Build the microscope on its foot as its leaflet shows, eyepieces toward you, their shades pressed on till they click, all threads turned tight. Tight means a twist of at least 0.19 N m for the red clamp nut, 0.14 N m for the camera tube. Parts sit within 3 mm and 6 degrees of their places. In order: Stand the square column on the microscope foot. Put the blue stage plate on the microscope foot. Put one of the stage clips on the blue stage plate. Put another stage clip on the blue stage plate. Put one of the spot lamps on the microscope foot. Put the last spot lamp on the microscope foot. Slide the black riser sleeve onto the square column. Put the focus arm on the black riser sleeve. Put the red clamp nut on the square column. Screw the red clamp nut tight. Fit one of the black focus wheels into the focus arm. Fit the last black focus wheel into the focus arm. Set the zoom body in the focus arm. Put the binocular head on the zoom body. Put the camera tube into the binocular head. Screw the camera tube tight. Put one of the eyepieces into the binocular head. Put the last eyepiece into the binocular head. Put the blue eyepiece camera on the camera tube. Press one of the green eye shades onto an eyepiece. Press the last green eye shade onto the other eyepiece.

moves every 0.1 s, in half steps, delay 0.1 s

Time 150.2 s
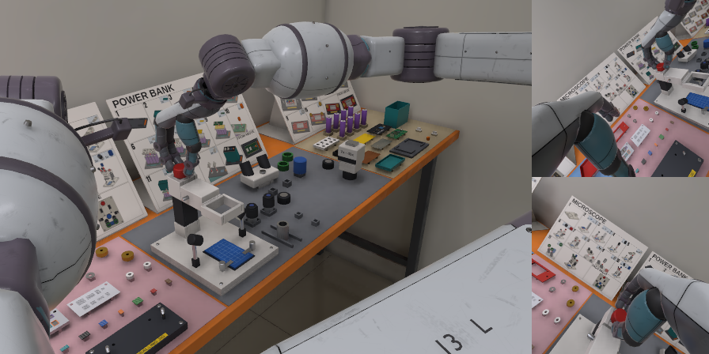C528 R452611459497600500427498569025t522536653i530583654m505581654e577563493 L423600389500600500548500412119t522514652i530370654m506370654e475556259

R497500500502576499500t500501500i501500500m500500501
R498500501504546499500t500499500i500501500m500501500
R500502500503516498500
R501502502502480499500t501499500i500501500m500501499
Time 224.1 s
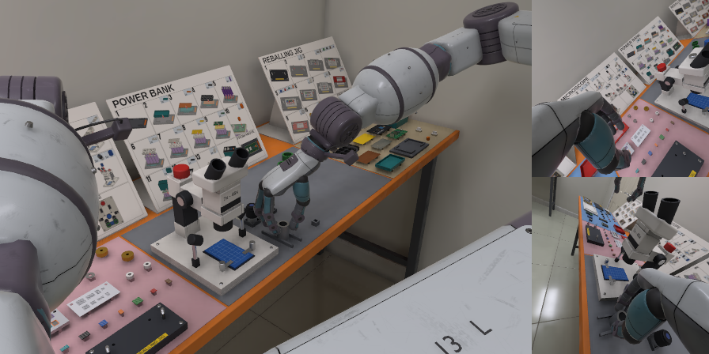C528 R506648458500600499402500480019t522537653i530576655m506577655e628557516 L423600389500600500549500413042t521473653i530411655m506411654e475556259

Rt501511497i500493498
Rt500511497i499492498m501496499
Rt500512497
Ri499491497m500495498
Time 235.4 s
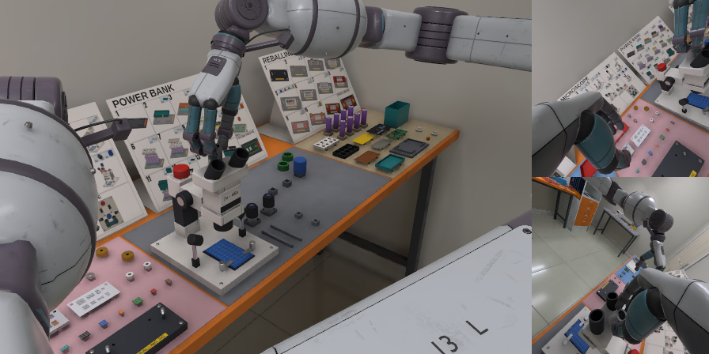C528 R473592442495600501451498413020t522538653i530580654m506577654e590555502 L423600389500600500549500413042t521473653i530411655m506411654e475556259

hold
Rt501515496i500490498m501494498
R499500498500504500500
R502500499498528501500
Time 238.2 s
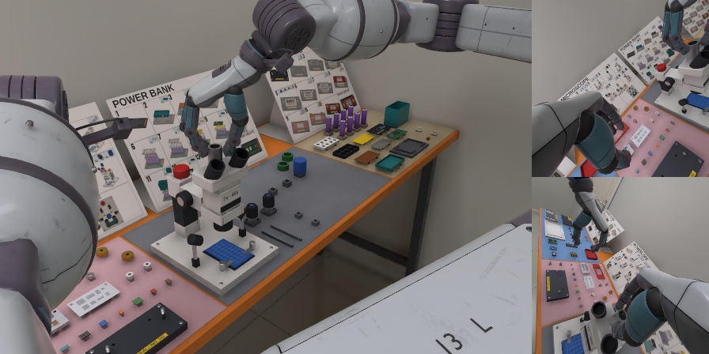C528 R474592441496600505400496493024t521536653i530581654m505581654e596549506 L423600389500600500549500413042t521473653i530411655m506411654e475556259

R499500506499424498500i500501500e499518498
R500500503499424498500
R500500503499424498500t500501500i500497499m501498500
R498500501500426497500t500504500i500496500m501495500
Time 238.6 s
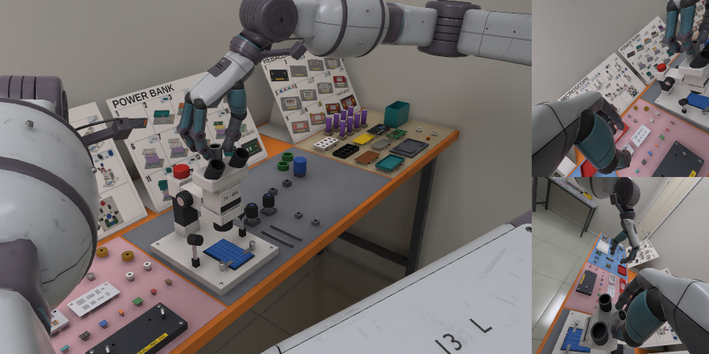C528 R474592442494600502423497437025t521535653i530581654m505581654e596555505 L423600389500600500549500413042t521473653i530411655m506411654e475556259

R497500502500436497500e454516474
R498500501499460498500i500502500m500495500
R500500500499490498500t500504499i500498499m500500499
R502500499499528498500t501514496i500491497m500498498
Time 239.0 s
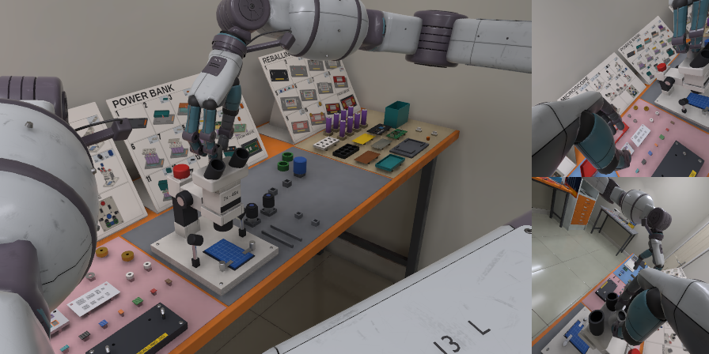C528 R473592442494600501450498413020t521537653i530579655m506576654e590557502 L423600389500600500549500413042t521473653i530411655m506411654e475557259

R502500499500556500500t502521493i499486496m500495497
R502500499498570501500t502517495i499489497m500495498e543470526
R500500497497574502500t503518494i499488496m500494498
R500500497497576502500t503521493i500485496m500493498e525480514
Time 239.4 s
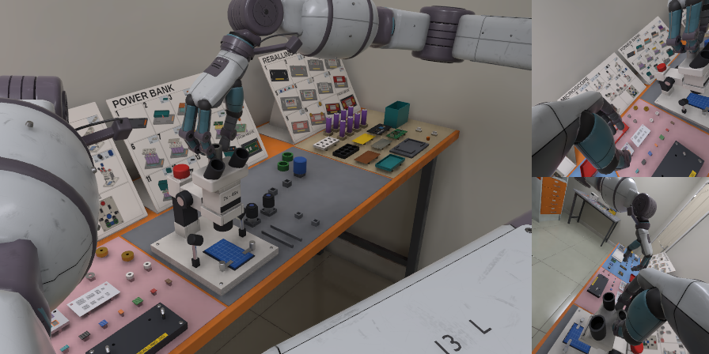C528 R474592442496600502426498433017t521540652i530578654m506577653e595554505 L423600389500600500549500413042t521473653i530411655m506411654e475556259

R500500497498576504500
R499500496500576503500t503522492i500485495m501492497
R499500496500578503500t503522493i499485495
R498500497500584503500
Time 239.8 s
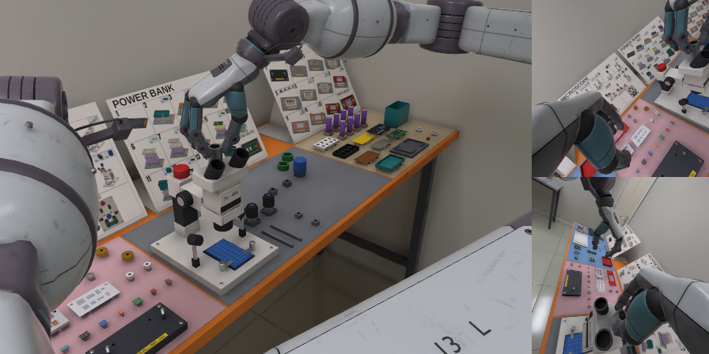C528 R474592442496600503402496481016t521540652i531577654m505576654e598550507 L423600389500600500549500413042t521473653i530411655m506411654e475557259

R498500497500590503500
R498500497498596501500e428486458
R497500495498600501500t502515496i499490497m500495499
R497500495501590502500t501504499i500497499m500499500
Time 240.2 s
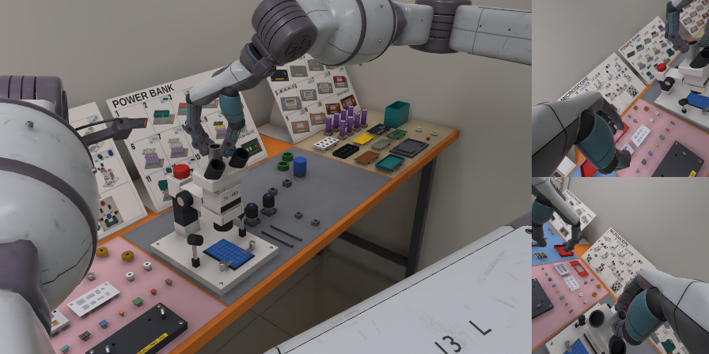C528 R473592441496600503414495550016t521540652i530577654m506576654e585548500 L423600389500600500549500413042t521473653i530411655m506411654e475557259

R498500497503572500500t500499500i500501500m500501500e433494452
R499500498502542499500
R500500500503510498500i500501500
R503500500503472498500t501499500m500500499
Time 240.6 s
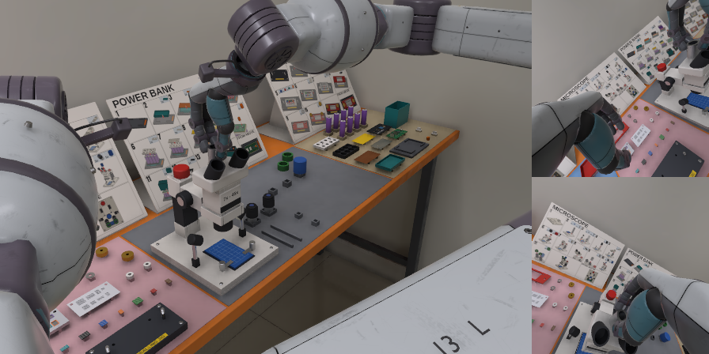C528 R473592441497600504442495581020t520538653i530579654m506578654e576548494 L423600389500600500549500413042t521473653i530411655m506411654e475556259

R503500500503442498500t501498500i500502500m500502500e547496535
R504500502502418499500
R504500502502404499500e583506554
R505500504502402499500e578504547
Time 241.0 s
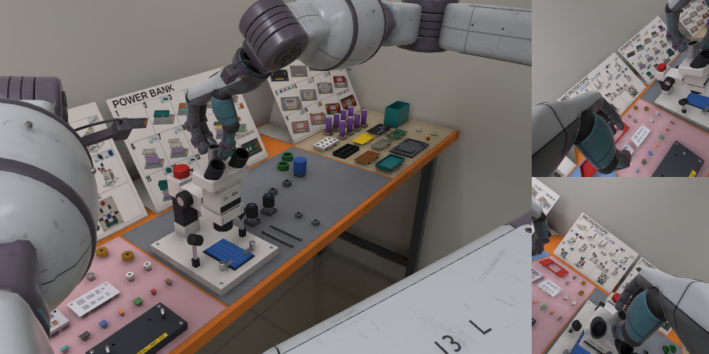C528 R473592441497600506413494548024t521536653i530580654m506580654e588548502 L423600389500600500549500413042t521473653i530411655m506411654e475556259

R502498503499406498500e566492537
R501498502499414498500
R501498504497420500500
R501502504497422500500m500501500e516518508
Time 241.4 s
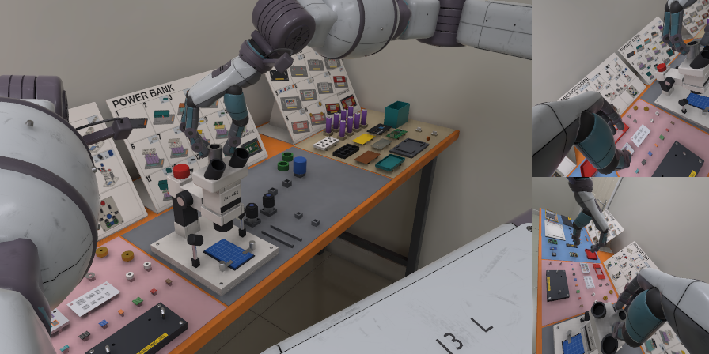C528 R473592441496600505400496493024t521536653i530581654m506580654e596546506 L423600389500600500549500413042t521473653i530411655m506411654e475556259

R499500506499424498500
R498498504499424498500t500499500
R498498501499424498500t500500501m500498500
R498500501499426498500t500503500m500496500
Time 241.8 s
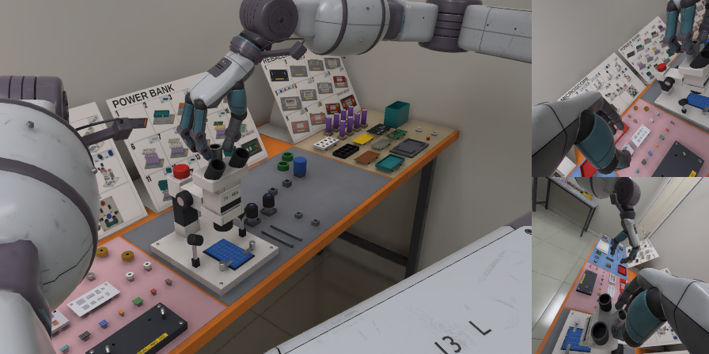C528 R474592442495600502423497437025t521536653i530581654m506581654e596552506 L423600389500600500549500413042t521473653i530411655m506411654e475557259

R498500501500436497500t500504500m500496500e457520474
R498500501500460497500t500505500m500496500
Rt501500500m500501500
Rt501509498i499493499m500498499
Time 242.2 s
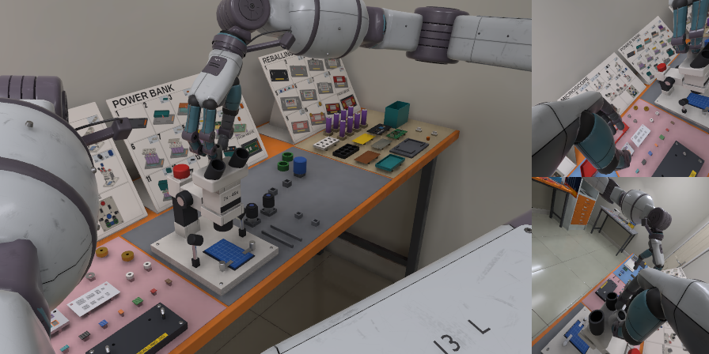C528 R473592442495600501451498413020t521538653i530581654m506577654e590555502 L423600389500600500549500413042t521473653i530411655m506411654e475556259

Rt502519494i499487497m500495498
Rt502524492i499484495m500492497
Rt501516495i500490497m501495498
R500500500500506500500i500489497m501494498
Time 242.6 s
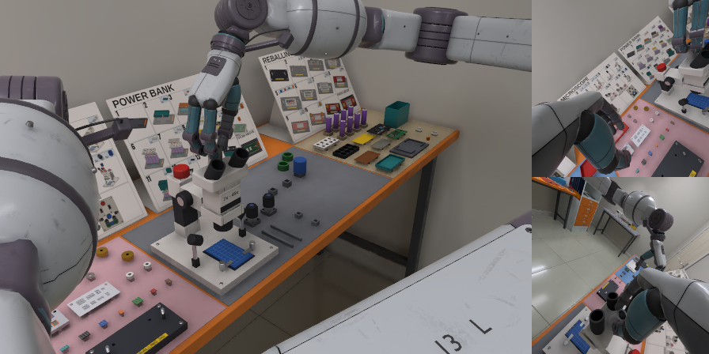C528 R473592442495600501451498413017t522540653i530578654m505576654e590555502 L423600389500600500549500413042t521473653i530411655m506411654e475556259

R500500500498530501500
R502500499498554501500i499490497
R503500498498568501500e539466524
R500500497500572503500t502518495i499489497
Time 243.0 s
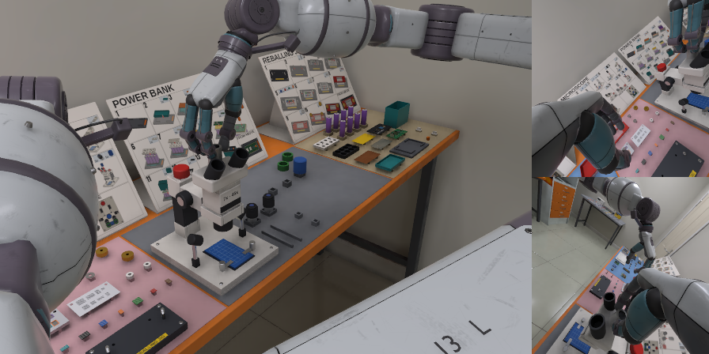C528 R474592442496600502426498433017t521540653i530578654m506576654e596552505 L423600389500600500549500413042t521473653i530411655m506411654e475556259

R500502497498574504500t502520493i499487495m500492497e524490513
R500502497498576504500t502522493e510526503
R500502497498578504500t502521493i499487496
R498500497500582503500
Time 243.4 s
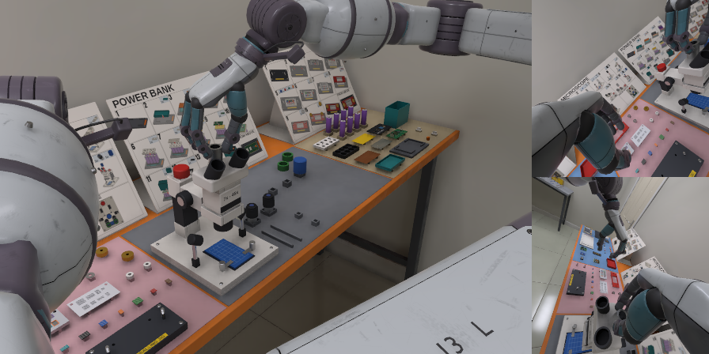C528 R474592441495600502404496474016t520540653i530578654m505576654e598552507 L423600389500600500549500413042t521473653i530411655m506411654e475556259

R498500497500586503500t503521493
R498502497500592503500
R496502498498598501500e429488460
R496502498500600500500t502513496i499492497m501495498
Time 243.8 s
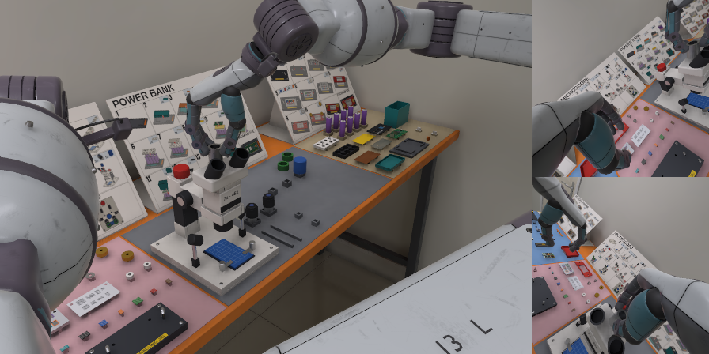C528 R473592441496600503410495544016t520540653i530578654m505576654e588551502 L423600389500600500549500413042t521473653i530411655m506411654e475556259

R496500498502590499500t500503499i500498499m500499499
R496500498503568500500t500499500i500501500m500501500
R499500498503538500500e462494471
R502500499503506498500t501500500i500501500m500501500
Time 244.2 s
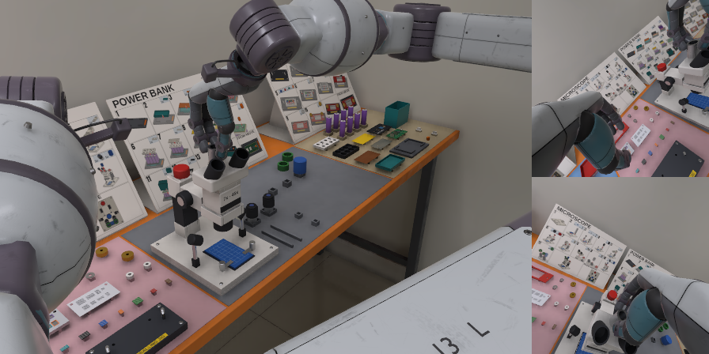C528 R472592441496600504440494580020t520538653i530579654m505578654e578551494 L423600389500600500549500413042t521473653i530411655m506411654e475557259

R503500500502470496500t501500500i500501500
R503502500502438496500t500498500i500503500m500502500
R504500502502414499500t500498500e574500552
R505500504502402499500t500498500i500501500m500502500
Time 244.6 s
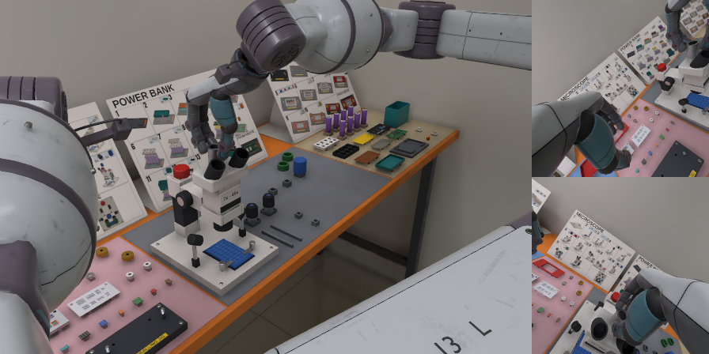C528 R473592441498600505421495561023t520537653i530581654m505580654e580551497 L423600389500600500549500413042t521473653i530411655m506411654e475556259

R503498505502402499500i500499500e578500547
R502500503499408498500e566492537
R501498502499414498500t501499500
R501500504497420500500m501501500
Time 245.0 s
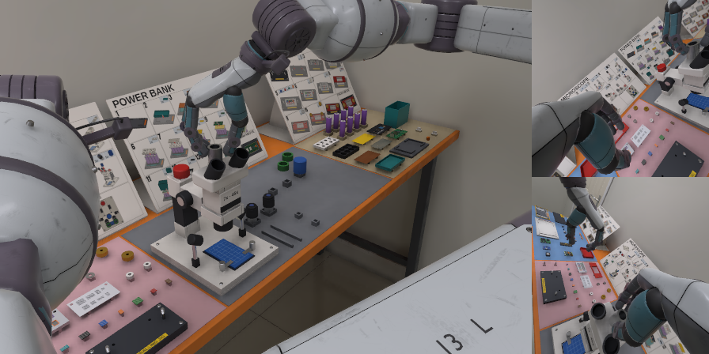C528 R474592441496600505400496499025t521536653i530581654m505581654e595549505 L423600389500600500549500413042t521473653i530411655m506411654e475556259

R501500504497422500500
R501500504499424498500
R500498503499424498500e487520492
R498500501499424498500t500501500i500499500m500498500
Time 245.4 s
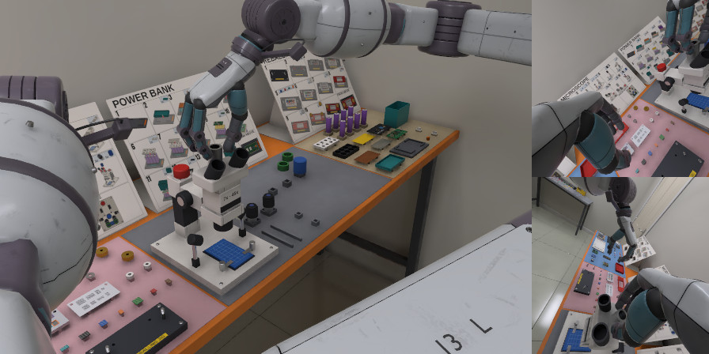C528 R474592442495600503419497441026t521535653i530581654m506582654e597553506 L423600389500600500549500413042t521473653i530411655m506411654e475556259

R497500502500426497500t500503500i500496500m500495500
R498500501500436497500
R498500501499462498500t500503500i500501500m500495500
R500500500499494498500t500499500i500499500m499500500
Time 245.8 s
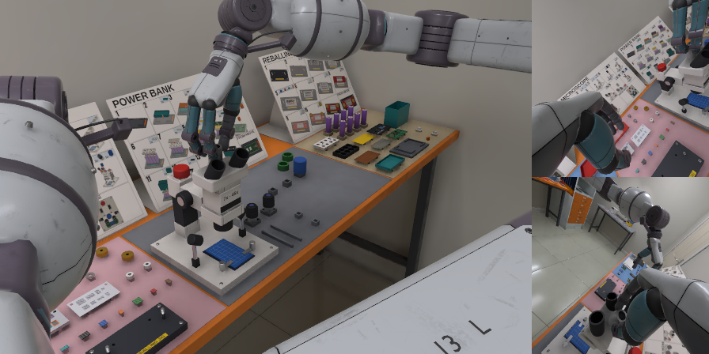C528 R473592442495600501449498414021t522537653i530579655m506578654e591557503 L423600389500600500549500413042t521473653i530411655m506411654e475556259

R503500500500532500500t501509498i499493498m500498499e523484515
R502500499500558500500t501517495i499488497m500496498
R502498499498570501500t502518494i499488496m501494497
R500500497497574502500t502519494i500487496
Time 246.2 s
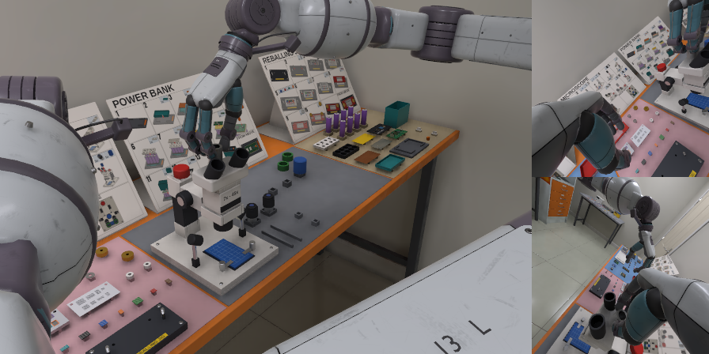C528 R474592442496600502425498434017t521539652i530578654m506577654e595554505 L423600389500600500549500413042t521473653i530411655m506411654e475556259

R499498496498576504500t503522493i500485495m500493497e523502511
R499498496498580504500e506526501
R499500496498582504500t503522493i499484495m500492498
R499498496500586503500
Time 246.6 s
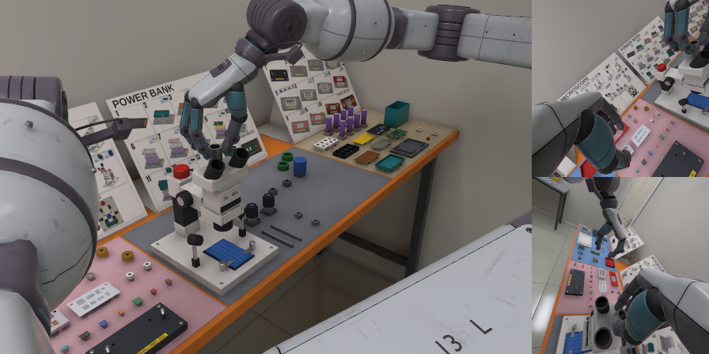C528 R474593442496600502403496477016t521540652i531577654m505576654e598555506 L423600389500600500549500413042t521473653i530411655m506411654e475556259

R498498497500590503500
R497500495500596503500
R497500495500600503500t504520493i499486495m501493497e423488454
R497500495501596502500t502510497i499493498m501497499
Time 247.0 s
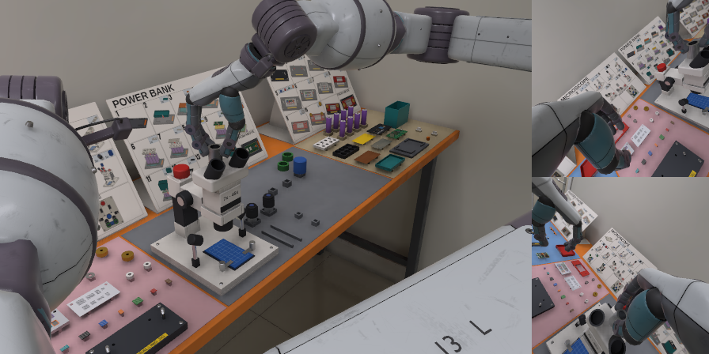C528 R473592441496600503409495541016t521540652i531577654m505576654e591555503 L423600389500600500549500413042t521473653i530411655m506411654e475557259

R496498498501584502500t500501500i500500501m499500500
R498498497502560499500t499500500i500501500m500501500e443496458
R499500498502530499500t500500499m500501500
R500500500503494498500t501500499i500501499
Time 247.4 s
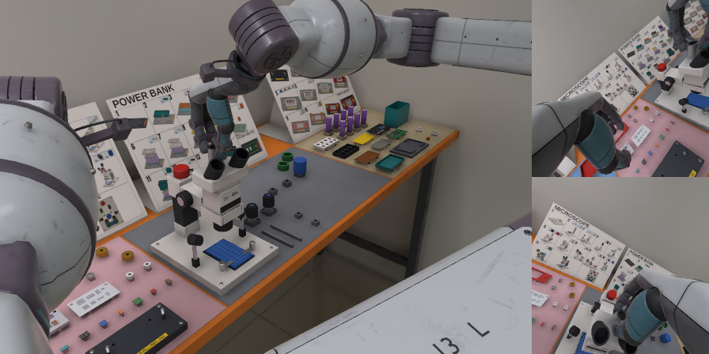C528 R472592441497600504442495581020t520538653i531579655m505578655e576554493 L423600389500600500549500413042t521473653i530411655m506411654e475557259

R503500500503460498500t501499500m500501500
R503500500503432498500t501498500i500503500m500502500e557496542
R504500502502410499500i500502500m500502499
R505500504502400499500t500499500i500501500e581502551
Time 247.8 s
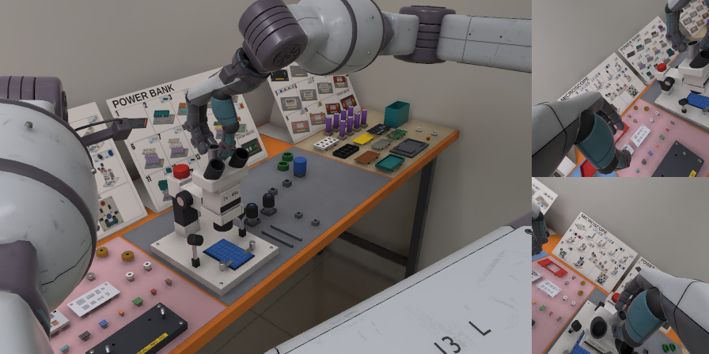C528 R473592441497600506418494557023t521536652i531581654m505579655e581553497 L423600389500600500549500413042t521473653i530411655m506411654e475557259

R505500504499402498500m500502500e577494546
R502498503499408498500t500499501i499500500e558490532
R502498503499414498500
R500500503497418500500
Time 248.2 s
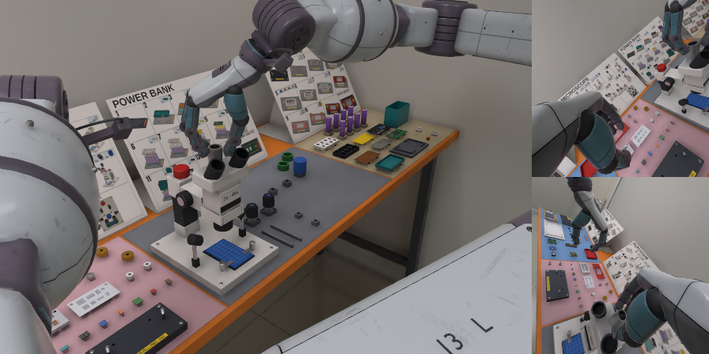C528 R474592441496600505400496493025t521536653i530581654m505581654e595551505 L423600389500600500549500413042t521473653i530411655m506411654e475556259

R499500506497420500500
R499500506499420498500
R500500503499422498500t501501500m501499500e475520486
R498500501499424498500t501504500m501496500
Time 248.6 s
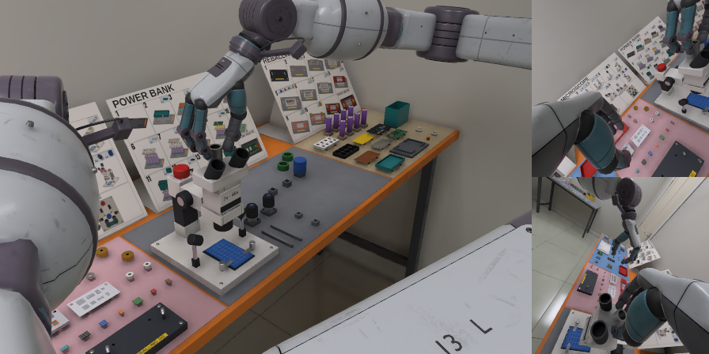C528 R474592442495600502424497435026t521535653i530581654m505581654e596556505 L423600389500600500549500413042t521473653i530411655m506411654e475557259

R498500501500430497500t500505500m500495500
R498500501500452497500m500495500
R499500498499478498500t500501500i500499500m500499500
R500500500t501511496i500493498m500497498
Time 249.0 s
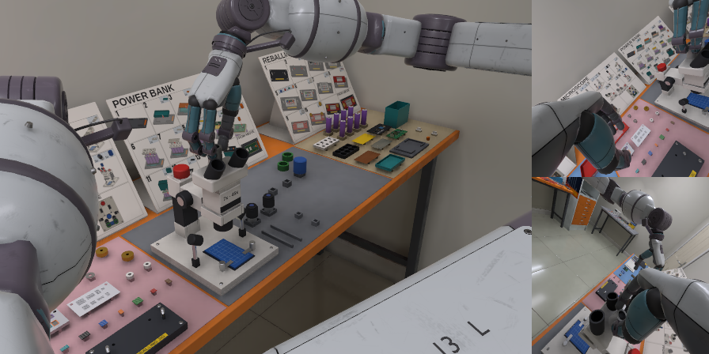C528 R473592442495600501451498413020t522538653i530581654m506577655e590559502 L423600389500600500549500413042t521473653i530411655m506411654e475557259

Rt502520493i500487496m500495497
Rt502524491i500485495m500493496
Rt501517495i499489497m501494498
Rt500514496i499490498
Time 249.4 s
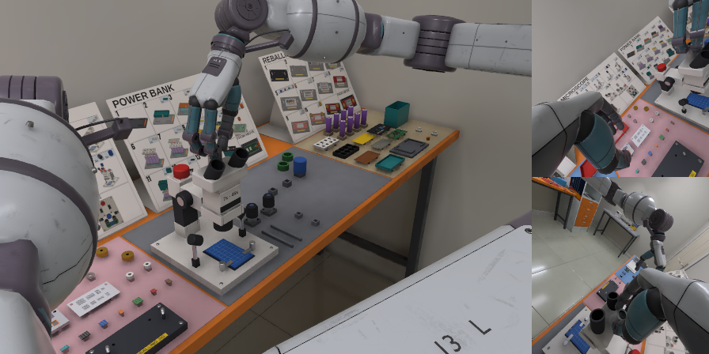C528 R473592442495600500451498413017t522541652i530579654m506577654e589559502 L423600389500600500549500413042t521473653i530411655m506411654e475557259

hold
Rm500495498
R502498499
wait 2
R500500500500528500500e519486513
R500500497498556501500
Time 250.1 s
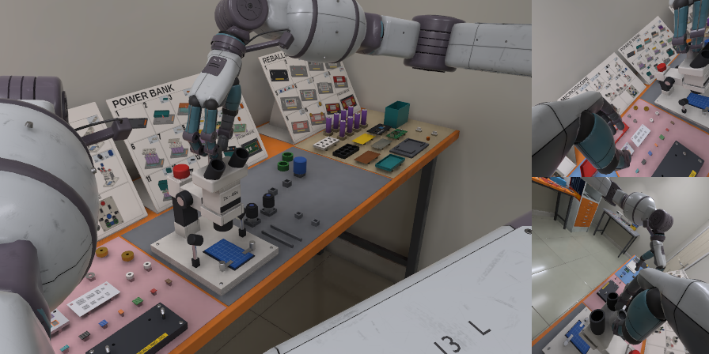C528 R473592442495600500450498413017t522540653i530579654m505577654e589559502 L423600389500600500549500413042t521473653i530411655m506411654e475557259

R503498498498570504500
R502500496498574504500t501517495i500490497m501494498
R499498496498576504500t502520493i499488496m501493497e524486513
R499500496497576502500
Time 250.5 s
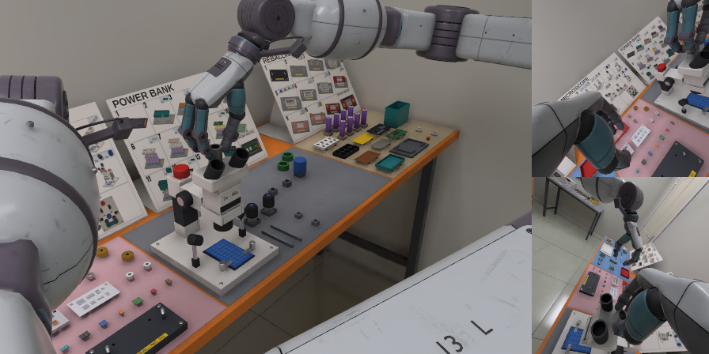C528 R474592442495600502411496454017t520540652i530578654m506577654e598554506 L423600389500600500549500413042t521473653i530411655m506411654e475556259

R498500497498578504500t503520493
R498498497500582503500
R498498497500588503500
R498500497500592503500t504521493i500488496e445486471
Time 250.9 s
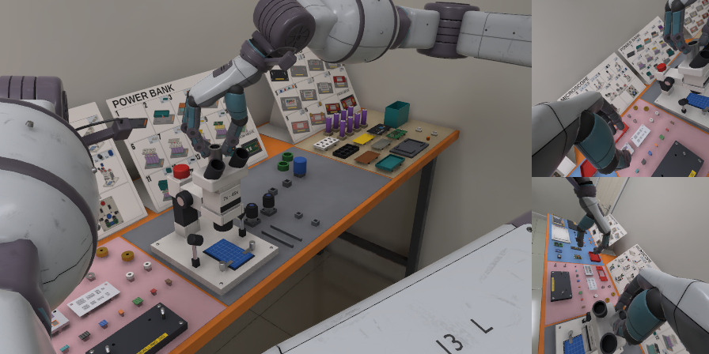C528 R473592441495600503401495511017t520541652i530578654m506577654e595553505 L423600389500600500549500413042t521473653i530411655m506411654e475556259

R496500498500600503500
R495498496501600502500t502514496i500492497m500495498e416486447
R495498496501590502500t500503499i499498499m500499499
R496498498503568500500t500499500i499501500m500501500
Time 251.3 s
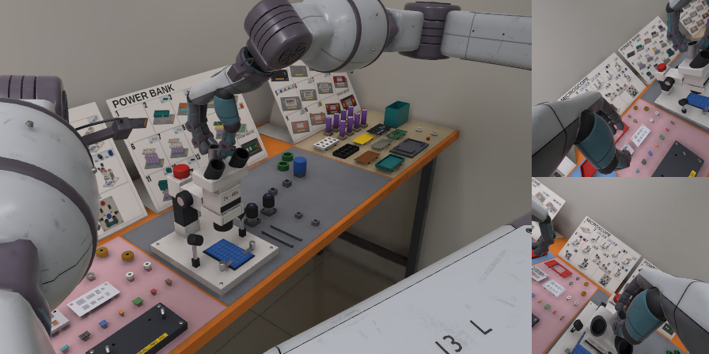C528 R473592441496600504429494571017t520540652i530578654m505577654e580551496 L423600389500600500549500413042t521473653i530411655m506411654e475556259

R499500498502538499500e463496472
R500498500502506499500t501500500i500501500m500501500
R503498500503470498500t500499500i500501500
R504498502502440496500t500499500i500502500m500501500
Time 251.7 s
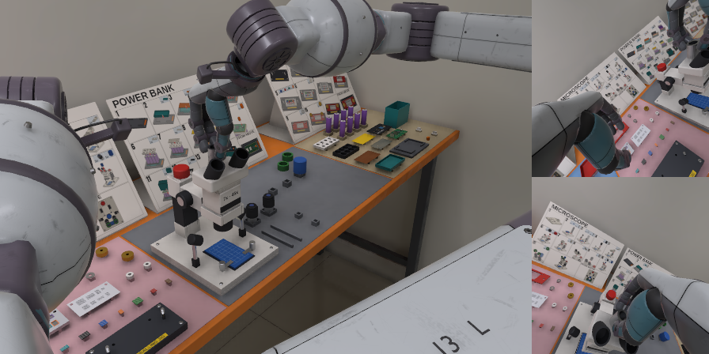C528 R473592441497600505435494576021t520538653i530580654m505579654e578551494 L423600389500600500549500413042t521473653i530411655m506411654e475556259

R504500502502416496500m500501500e574500552
R504500502502402499500t500499500
R503498505500402500500e578498547
R503498505499408498500i500499500e563490536
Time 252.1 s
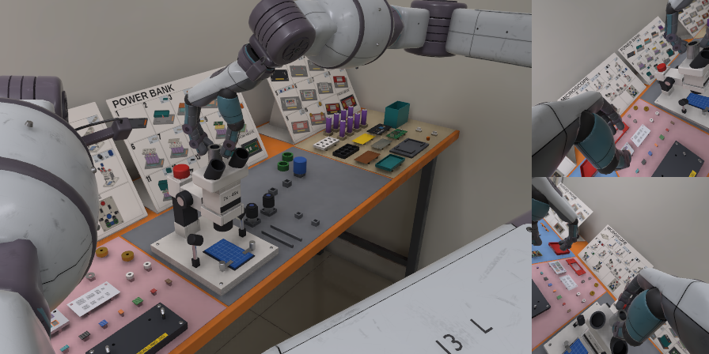C528 R473592441496600506403495522023t520537653i530582654m505580654e592551504 L423600389500600500549500413042t521473653i530411655m506411654e475556259

R502498503499414498500t500499500
R500500503499420498500
R501500504497422500500m500501500e515516507
R501498504497424500500t501499500
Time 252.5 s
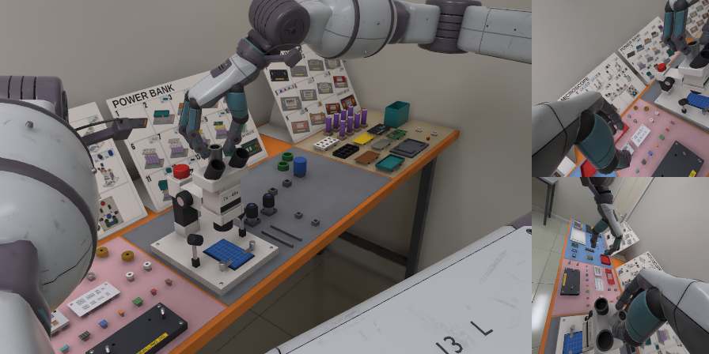C528 R474592441496600504404497471024t520536653i529581654m505580654e597550506 L423600389500600500549500413042t521473653i530411655m506411654e475557259

R500500503499424498500
R498502501500424497500t501501500i500501500m500498500
R497502502500426497500t501503500m500495500
R497500502499438498500e461516476
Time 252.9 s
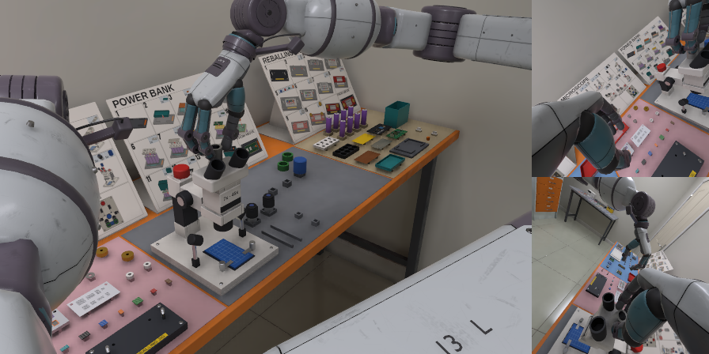C528 R474592442495600502438498422023t521537653i530581654m505579654e593556504 L423600389500600500549500413042t521473653i530411655m506411654e475557259

R500500500499464498500i500501500m500495500
R502498499499494498500t500504499i500498499m501499499
R502500499499530498500t501513496i500491498m501497498
R502500499500558500500t501517495i500489497m501496498
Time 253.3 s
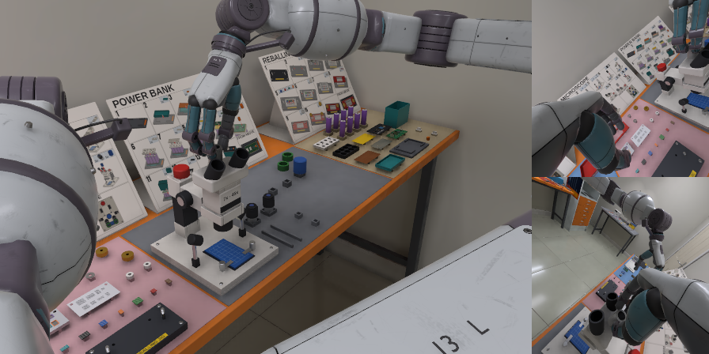C528 R473592442495600501443498418019t521539652i530580653m506577654e591556503 L423600389500600500549500413042t521473653i530411655m506411654e475556259

R502498496498572501500t502517495m500495498
R502498496497574502500t502519494i500489497m500494498
R499498496498576504500t503521493i500487496m500492497e525480514
R499500496498576504500
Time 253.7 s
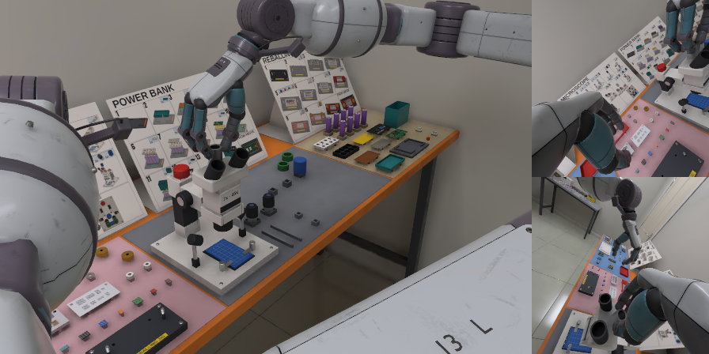C528 R474592442496600502410497457017t521540652i530579654m506576654e598552507 L423600389500600500549500413042t521473653i530411655m506411654e475556259

R499498496498576504500t503522493i499486496
R499498496500580503500
R498498494500584503500
R497500495500590503500e449488473
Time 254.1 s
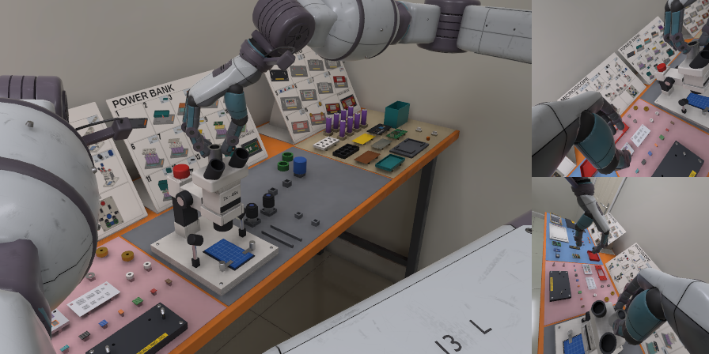C528 R473592441496600503401495512016t521541652i530579654m505576654e595549505 L423600389500600500549500413042t521473653i530411655m506411654e475557259

R495500496498598501500
R495500496498600501500t502514496i499491497m501495498e419488449
R495500496501588502500t501503499i500498499m500499499
R496498498503568500500t500499500i500501500m500501500
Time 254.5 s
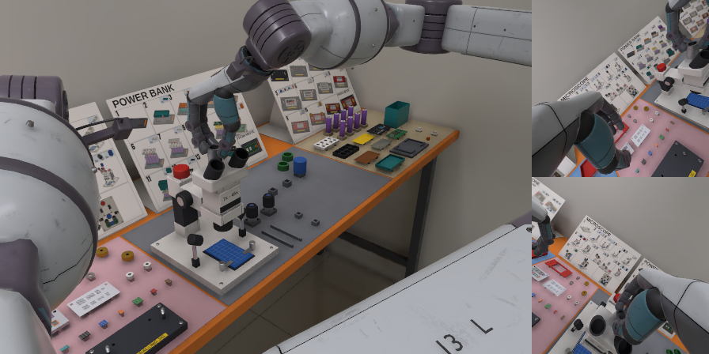C528 R473592441496600503425495566017t521540652i530579654m506576654e584548499 L423600389500600500549500413042t521473653i530411655m506411654e475556259

R499500498502538499500
R500500500502506499500i500501500m500501500
R503500500503470498500t501500500i500501500m500501500e523490518
R503500500503440498500i500502500
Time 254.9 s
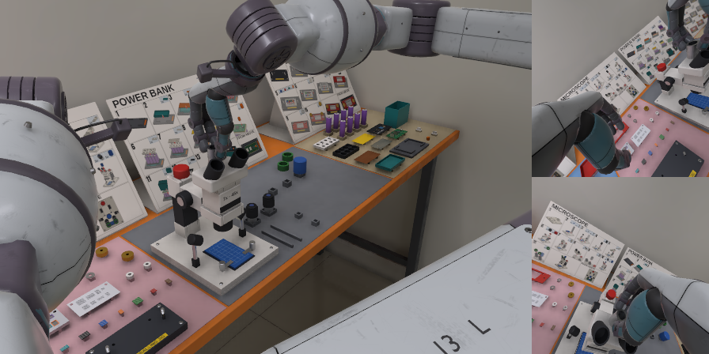C528 R473592441497600505435495576021t521538652i530581654m505578654e578548495 L423600389500600500549500413042t521473653i530411655m506411654e475556259

R503500500503416498500m500501500e569498549
R504500502502402499500i500501500
R503498505500402500500i500499500e577502546
R502498503500408500500i500497500e566492537
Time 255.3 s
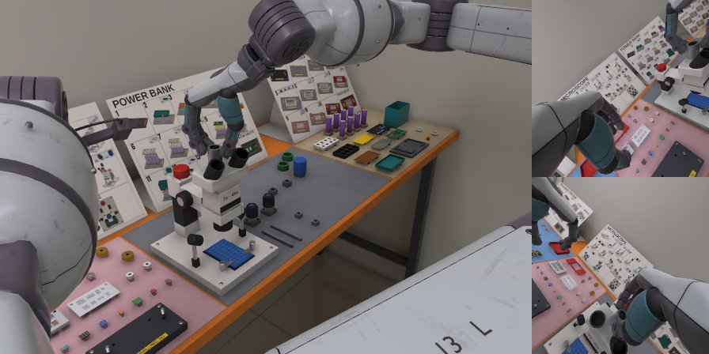C528 R473592441497600506405495530022t521538653i530582654m505579654e588548502 L423600389500600500549500413042t521473653i530411655m506411654e475557259

R501496502500414500500
R500500503499420498500m500499500
R501502504496424498500i500498500
R501500504497424500500i500499500
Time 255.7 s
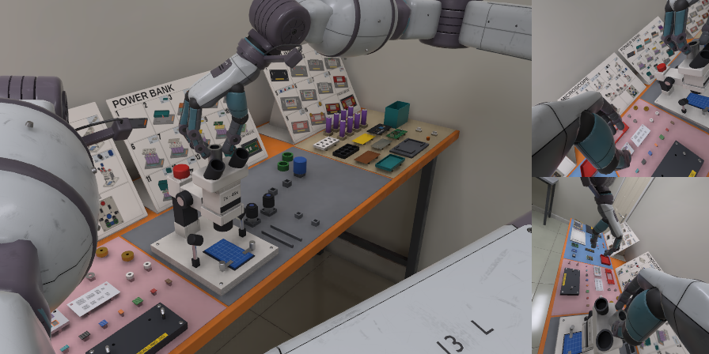C528 R474592441495600505404497471021t521538653i530580654m505579654e598547507 L423600389500600500549500413042t521473653i530411655m506411654e475556259

R501500504499424498500e484524492
R500500503500424497500t500498500i500502500m501498500
R498500501500426497500t500504499i499497499
R498500501500438497500t501514497i499491498m501496499
